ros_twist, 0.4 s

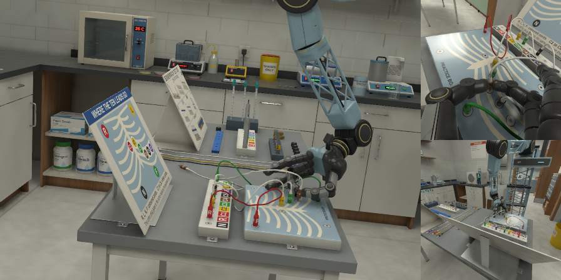R 450 -144 852, 69 53 -50, 66 -74 13, 3, tips 0 -16 159, 30 95 176, 0 11 162, -30 96 176. Camera 908 1138 1298, -15 -96 -24, -99 13 9

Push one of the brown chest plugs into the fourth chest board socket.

twist: {linear: {x: 0.001, y: -0.007, z: -0.014}, angular: {x: 0.00, y: 0.00, z: -0.01}}
gripper: {position: 0.000}
thumb: {thumb_x: 0.000, thumb_y: 0.000, thumb_z: 0.000}
index: {index_x: 0.000, index_y: 0.000, index_z: 0.000}
middle: {middle_x: 0.000, middle_y: 0.000, middle_z: 0.000}
ring: {ring_x: 0.000, ring_y: 0.000, ring_z: 0.000}
